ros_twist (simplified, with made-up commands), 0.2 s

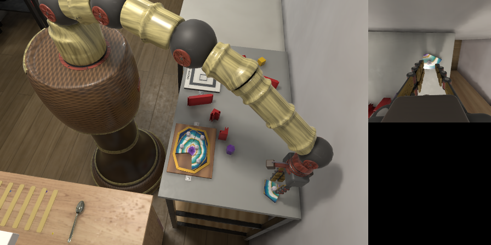R 735 -416 927, 0 0 -100, -9 -100 1, 33. Base. Camera 398 -677 1792, 0 51 -86, 100 1 0

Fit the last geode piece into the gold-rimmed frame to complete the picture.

twist: {linear: {x: -0.001, y: 0.003, z: -0.043}, angular: {x: 0.00, y: 0.00, z: 0.00}}
gripper: {position: 0.033}
cmd_vel: {linear: {x: 0.000, y: 0.000}, angular: {z: 0.00}}
